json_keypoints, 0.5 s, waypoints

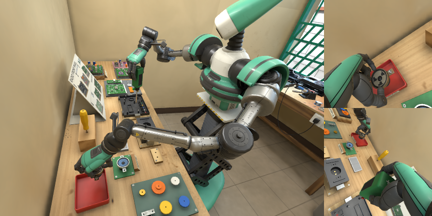R 449 -163 285, 0 0 -100, 82 57 0, 36, tips 16 19 124, 23 70 125, 7 70 125, -10 43 56, -22 42 51. L 675 211 92, -2 -5 -100, -100 -2 3, 29, tips 16 -17 108, 16 -77 107, 6 -45 62, -10 -43 56, -22 -42 50. Base. Camera 634 612 630, -34 -76 -55, -93 34 12
{"right": {"points": [449.1, -162.7, 404.6, 425.9, -178.9, 284.7, 471.8, -147.2, 284.5], "thumb": [16.0, 19.2, 124.1], "index": [23.3, 70.2, 125.2], "middle": [7.1, 69.7, 124.5], "ring": [-10.2, 42.8, 55.8], "little": [-22.0, 42.1, 50.7]}, "left": {"points": [678.0, 217.4, 211.9, 650.8, 211.0, 92.7, 699.3, 211.9, 91.4], "thumb": [16.0, -17.4, 107.6], "index": [16.4, -77.1, 107.5], "middle": [6.2, -44.8, 62.5], "ring": [-10.4, -42.7, 55.8], "little": [-22.0, -41.8, 50.5]}, "base": [0.0, 0.0, 0.000]}

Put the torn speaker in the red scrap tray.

{"right": {"points": [448.6, -162.8, 405.7, 431.6, -174.7, 285.8, 465.1, -151.5, 285.7], "thumb": [19.4, 56.2, 111.2], "index": [21.8, 51.3, 119.3], "middle": [6.0, 52.9, 117.9], "ring": [-10.6, 42.1, 56.1], "little": [-21.6, 42.1, 50.7]}, "left": {"points": [693.4, 232.1, 181.4, 675.3, 226.0, 61.8, 708.5, 226.6, 61.3], "thumb": [16.4, -28.5, 104.4], "index": [18.1, -66.3, 103.9], "middle": [6.3, -44.8, 62.4], "ring": [-10.6, -43.0, 55.8], "little": [-21.6, -41.8, 50.3]}, "base": [0.0, -0.2, 0.000]}
